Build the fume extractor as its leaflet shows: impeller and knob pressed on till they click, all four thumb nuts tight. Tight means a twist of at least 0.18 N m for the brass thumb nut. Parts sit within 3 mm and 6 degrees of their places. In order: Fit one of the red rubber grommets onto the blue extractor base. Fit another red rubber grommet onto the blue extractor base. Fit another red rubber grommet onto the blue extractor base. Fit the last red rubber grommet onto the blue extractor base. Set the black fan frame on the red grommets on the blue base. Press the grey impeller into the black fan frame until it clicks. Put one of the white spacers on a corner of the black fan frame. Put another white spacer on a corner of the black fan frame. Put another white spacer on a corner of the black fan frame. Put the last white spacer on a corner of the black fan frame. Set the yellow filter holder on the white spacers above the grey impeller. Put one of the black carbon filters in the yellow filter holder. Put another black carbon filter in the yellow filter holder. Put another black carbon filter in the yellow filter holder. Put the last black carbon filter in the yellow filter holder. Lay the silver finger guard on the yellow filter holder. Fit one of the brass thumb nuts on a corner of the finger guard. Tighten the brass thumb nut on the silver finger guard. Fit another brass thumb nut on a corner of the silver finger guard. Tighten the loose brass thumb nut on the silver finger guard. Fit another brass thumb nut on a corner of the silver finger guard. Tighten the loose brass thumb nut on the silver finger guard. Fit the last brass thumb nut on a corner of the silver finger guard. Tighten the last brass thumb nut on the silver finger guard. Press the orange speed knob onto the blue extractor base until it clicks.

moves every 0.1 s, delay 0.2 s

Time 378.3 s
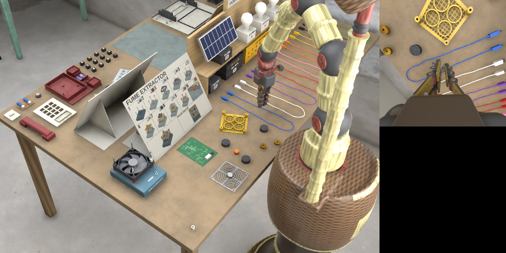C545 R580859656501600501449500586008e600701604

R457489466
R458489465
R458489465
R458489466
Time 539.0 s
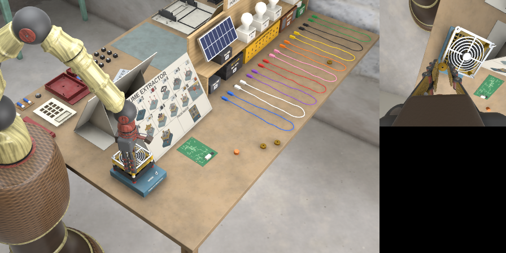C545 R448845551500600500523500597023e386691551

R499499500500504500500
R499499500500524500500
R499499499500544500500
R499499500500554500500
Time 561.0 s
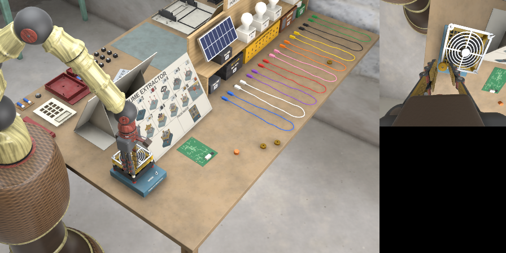C545 R448846551500600500540500592032e387692551

hold
hold
hold
hold
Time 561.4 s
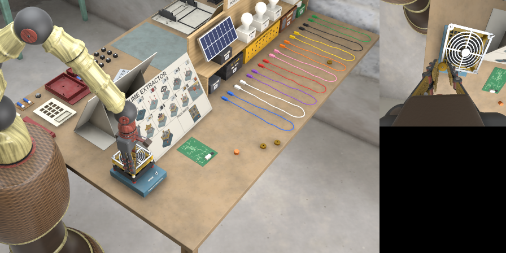C545 R448846551500600500540500592023e387692551

R499498500500504500500
R499498500500522500500
R499498500500541500500
R499498500500550500500
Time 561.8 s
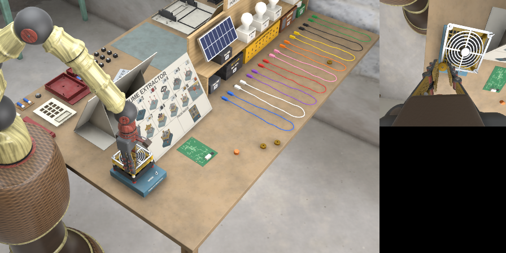C545 R448846551500600500542500591022e387692551

R499498500500552499500
R499498500500553499500
R499498500500552500500
R499498500500552500500
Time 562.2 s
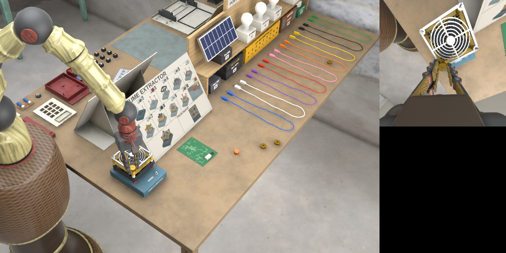C545 R448846551500600500594500534022e387692551

R499498500500552500500
R499498500500552500500
R499498500500553499500
R499498500500553499500
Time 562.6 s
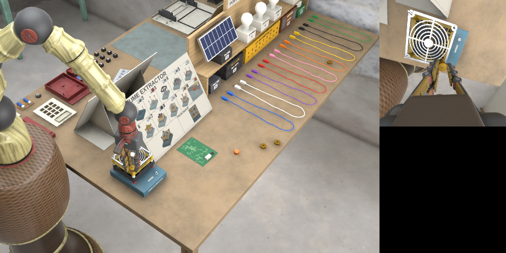C545 R448846551500600500591500458022e387692551

R499498500500552499500
R499498500500552499500
R499498500500552499500
R499498500500552499500
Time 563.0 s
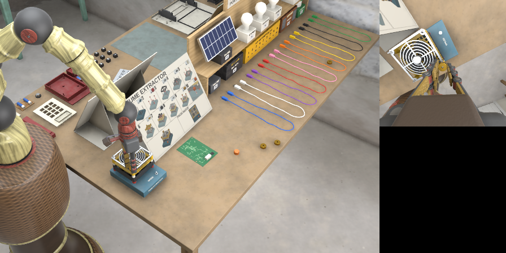C545 R448846551500600500543500410022e387692551

R499498500500552499500
R499498500500553500500
R499498500500553500500
R499498500500552499500
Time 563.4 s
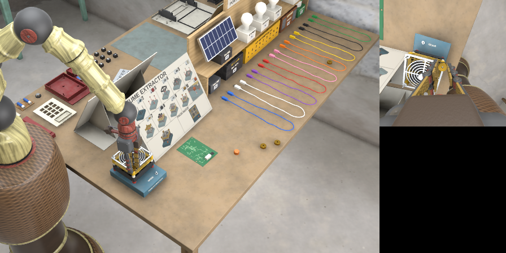C545 R447846551500600500458500409022e387692551

R500498500500552499500
R500498500500553500500
R500498500500553500500
R500498499500553499500
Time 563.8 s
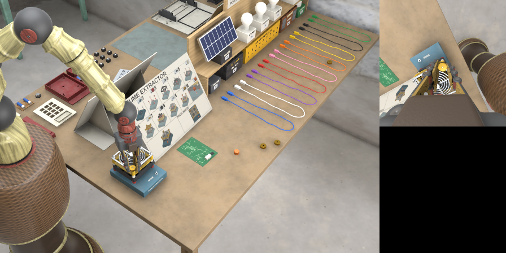C545 R447846551500600500410500457022e387692551

R499498499500553499500
R499498499500553499500
R499498499500553500500
R498498499500554500500
